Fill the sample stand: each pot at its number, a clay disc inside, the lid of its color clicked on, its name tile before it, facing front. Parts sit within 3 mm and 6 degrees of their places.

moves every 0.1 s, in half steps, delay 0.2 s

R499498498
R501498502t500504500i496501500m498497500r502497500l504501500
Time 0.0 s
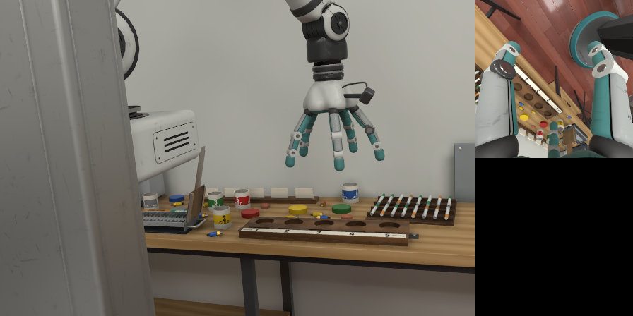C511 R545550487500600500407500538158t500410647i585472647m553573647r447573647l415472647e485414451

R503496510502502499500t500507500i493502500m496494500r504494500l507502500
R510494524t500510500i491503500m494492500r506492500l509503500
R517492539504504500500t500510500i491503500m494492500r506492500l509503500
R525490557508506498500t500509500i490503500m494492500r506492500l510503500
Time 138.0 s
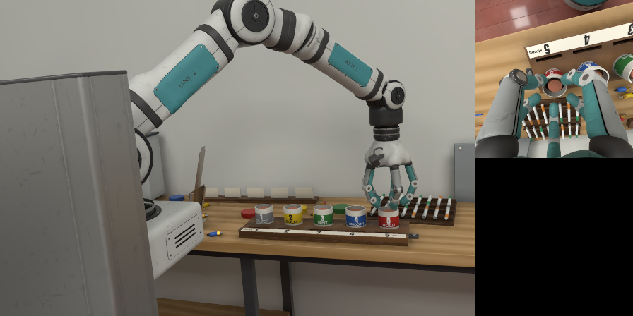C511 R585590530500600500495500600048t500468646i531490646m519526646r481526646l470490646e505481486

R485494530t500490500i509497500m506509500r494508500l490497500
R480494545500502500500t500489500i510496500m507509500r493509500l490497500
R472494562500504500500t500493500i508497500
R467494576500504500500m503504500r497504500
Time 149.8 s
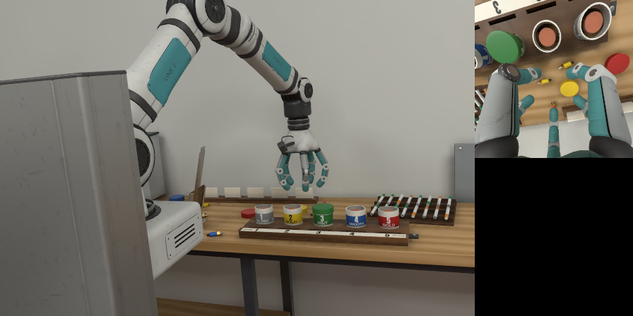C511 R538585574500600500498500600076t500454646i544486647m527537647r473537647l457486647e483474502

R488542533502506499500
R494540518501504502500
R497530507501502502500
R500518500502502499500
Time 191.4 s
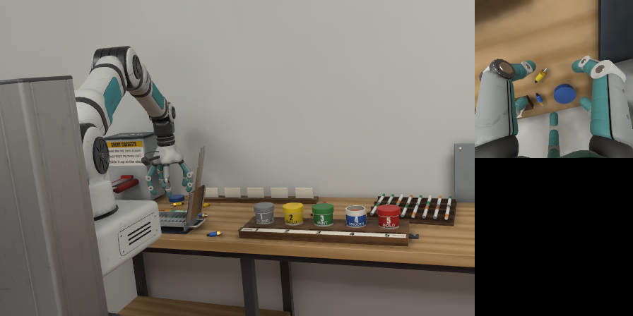C511 R438597639500600505502495600102t500441647i556482646m535547647r465548647l443482647e430498540

hold
hold
hold
R504504500t500497500i503499500m502503500r498503500l497499500
R507512500
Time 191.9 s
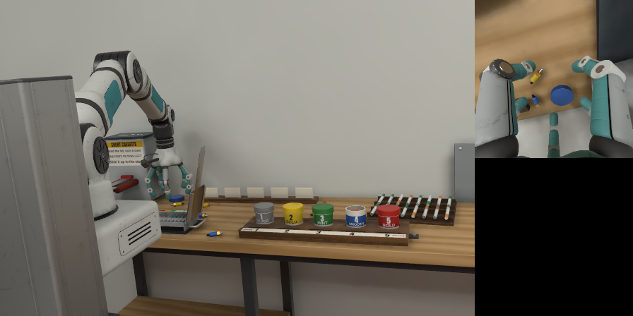C511 R437598641500600506502494600102t500441647i556482646m535547647r465548647l443482647e429500541

R510524501
R509532499
R506530499
R503518498
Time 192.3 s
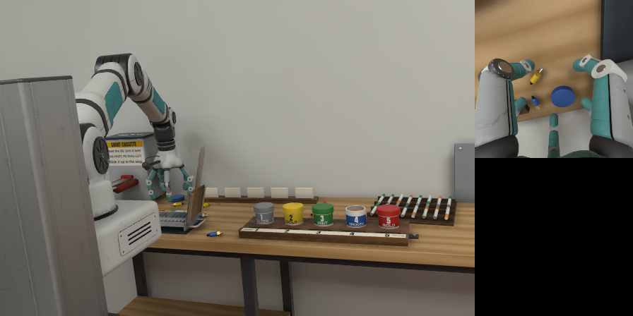C511 R438601641500600506502494600108t500438647i559481647m536550647r464550647l441481647e430502542

R501508497
hold
hold
Rt500502500i498501500m499499500r501498500l502500500
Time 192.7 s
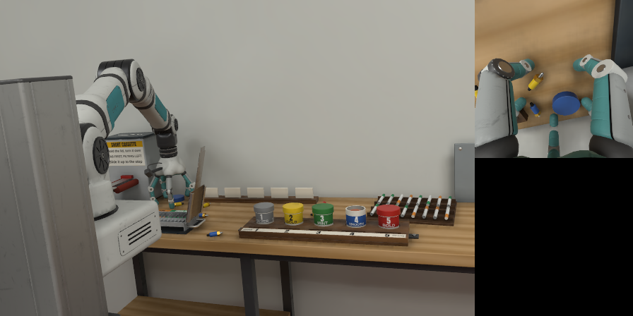C511 R439606641500600506502494600109t500438647i559481646m537550647r463551647l441481647e430505543

Rt500505500i495502500m497496500r503496500l505501500
Rt500509500i492503500m495493500r505493500l508503500
Rt500505500i495502500m497496500r503496500l505502500
Rt500505500i495501500m497496500r503496500l505502500
Rt500501500i499500500m499500500r501500500l501500500
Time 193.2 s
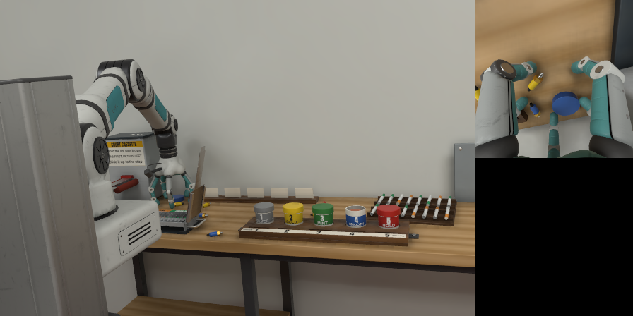C511 R439606641500600506502494600097t500444647i553483646m534546647r466546647l446482647e430505543

Rt500503499i495501499m496496499r504496499l505502499
Rt500506499i491503499m493492499r507492499l509503499
hold
Rt500507499i492503499m492492499r508492499l508502499
Rt500498501i504499501m497501501r503501501l497499501
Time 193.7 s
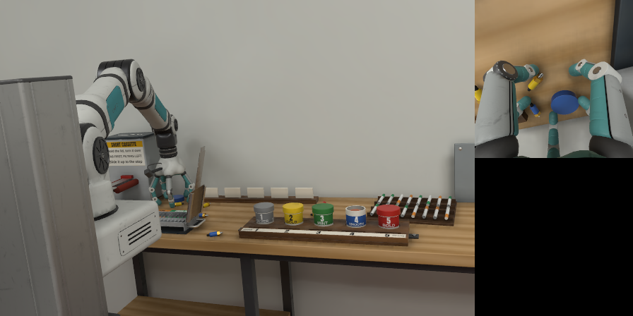C511 R439606641500600506502494600090t500449646i548484646m533542646r467543646l452485646e430505543

R501498490m497503500l495498501
R501498483m497504500r504504501
R501498478m496503500
R501498474m495501500r505501500
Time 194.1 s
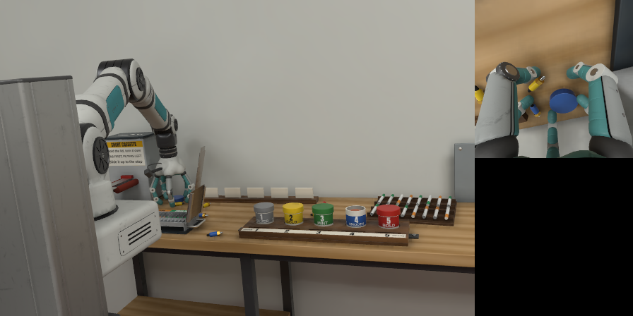C511 R439606641500600506502494600086t500451647i546485646m533540647r467540647l454485646e430504543

R501498474m494500500r505500499l499500500
R501498478r506499499
Rm493499499
Rm493498499
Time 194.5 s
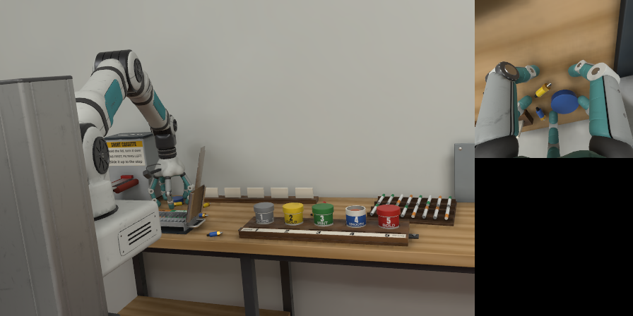C511 R439606636500600506502494600090t500449647i548484647m533543647r468543647l452484647e430499541

Rr507498499
Rm492498499
Rt500498500i502499500m493499499r507499499l498499500
Rt500494500i505498500m495503499r504503499l495498500
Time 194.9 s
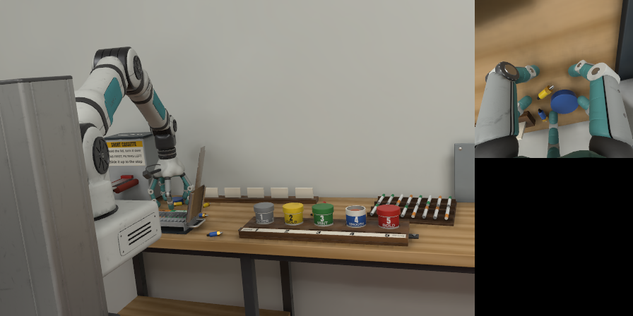C511 R439606635500600506502494600089t500449647i548484647m532543647r468543647l452484647e430498540

Rt500491500i508497500m498506499r502507499l492497500
R501492497t500490500i509497500m500509500r500509500l491497500
R501484497501500502500i507498500m501508500r499508500l493498500
R501472502499502503500m501506500r499506500
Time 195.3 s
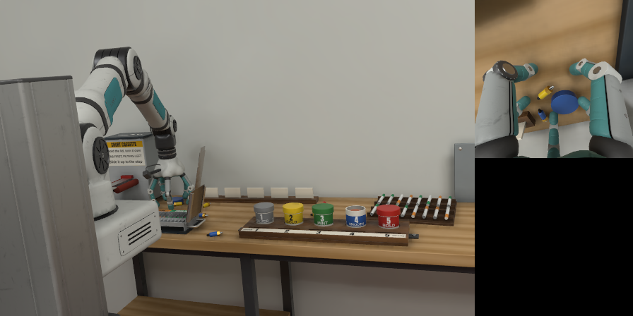C511 R439606635500600506502494600096t500444647i552483647m532546646r467546646l448483647e430498540

R501464509t500502500i498501500m501500500r499500500l502501500
R498468520498502504500t500506500i493502500m502498500r498498500l507502500
R498476527499504505500t500510500i490503500m503497500r497497500l510503500
R499488526498504504500t500511500i489504500l511504500
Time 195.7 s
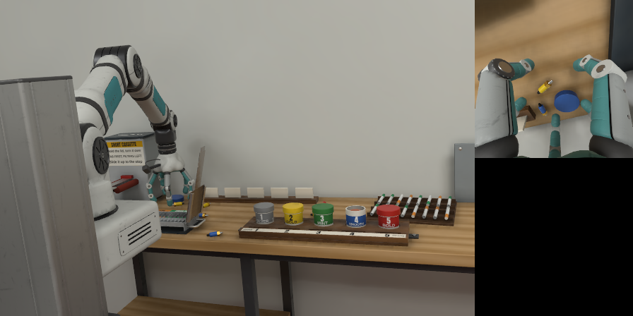C511 R438601636499600506503494600110t500438647i558481647m534553646r466553646l442481647e430497540

R500494516t500507500i495502500m500498500r500498500l506502500
R500496507t500503499i495502499m495492500r505492500l505502499
R499496503501500502500t500501500i499500500m499499500r501499500l501500500
R500498500t500504500i497501500m498497500r502497500l503501500
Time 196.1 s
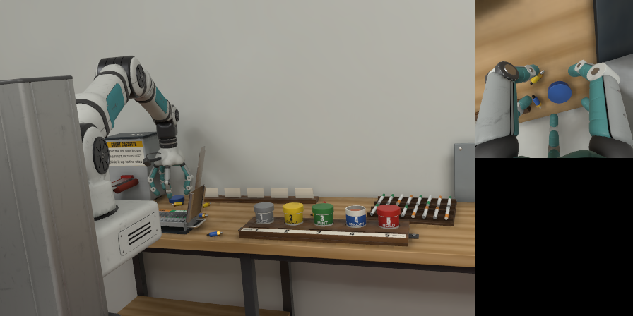C511 R438599642497600504506496600101t500450647i548485647m536550646r463550646l453485647e431503543

Rm498497500r502497500
Rm495493500r505493500
Rm494491500r506491500
Rt500503499i496501499m498498500r502498500l504501499
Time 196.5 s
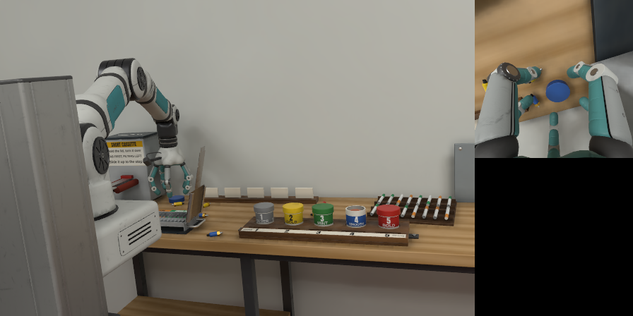C511 R438598643496600504506496600092t500453647i545485647m533546646r466546646l455485647e431504543

R502498503t500502500i499500500m500499500r501500500l501500500
R505502511503500501500t500504500i496501500m499498500r501499500l504501500
R508510521504502502500i496501500m497496500r503496500
R510518524505502504500
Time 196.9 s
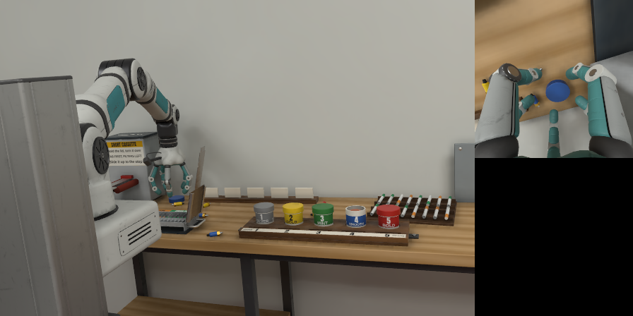C511 R438598643496600504506496600081t500456646i543486646m529540646r471541646l458486646e431505543

R507528519505500504500t500501500i498501500m497496500r503496500l502501500
R503532510505500501500m497496500r503496500
R501526502r503496500
R501516497t500506498i493503498m496494498r504494498l507502498
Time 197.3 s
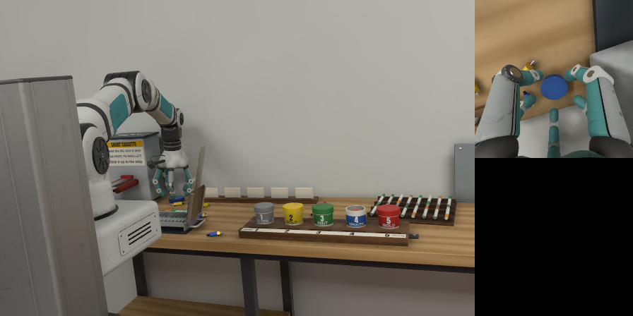C511 R439603648494600507506494600073t500459646i539487646m527537647r473537647l460487646e432513546

R501508497t500501500i500500501m499499500r500499500l500500501
Rt500499501i501499501r500500501l499500501
Rr499501501l496499501
Rt500499501i498500500m500500501r500499500l499500501
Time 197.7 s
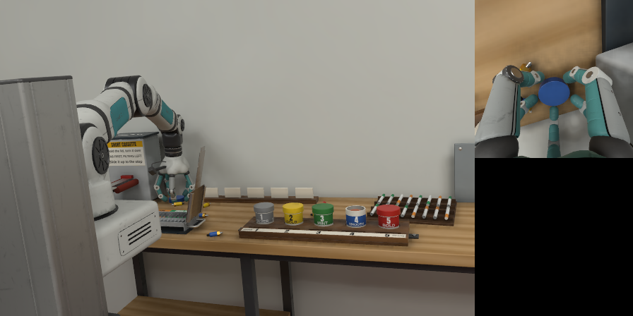C511 R439607649494599508507492599062t500462645i536489646m523532646r477532646l464488645e432515546

Rt500503501i494502500m497496501r503496500l503501501
R502504496501500502500t500507501i491503500m495493500r505494500l507503501
Rt500505500i495502500r506492500l509503500
Rt500506500i495502500m496495500r503496500l505502500
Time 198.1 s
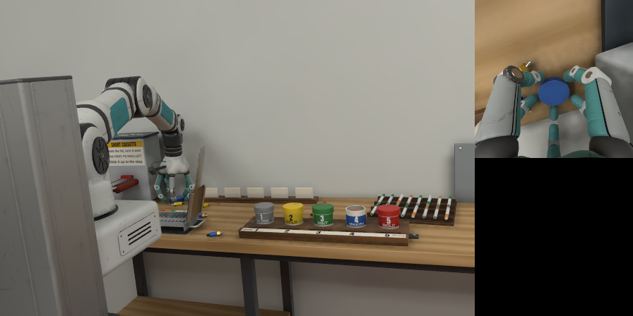C511 R439607649494600508506492599063t500462646i536488647m523532647r476532647l464488646e432515546

Rt500503499i496502499m498497499r502497499l503501499
Rt500509497i487505495m492490495r506491496l511504496
Rt500514494i480507490m488483490r511484491l519507491
Rt500515493i478507489m487482490r513482490l521508490
hold
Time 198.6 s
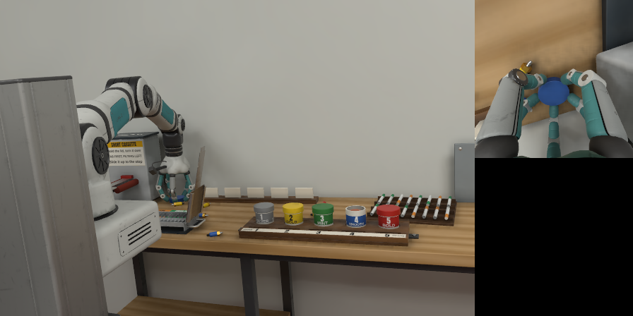C511 R440607649494599508507492599050t500468646i531490647m519527647r480527647l468489646e433515546

Rt500514494l520507491
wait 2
R499496498
R500486496
R501466495500498500500
R506448491500496500500
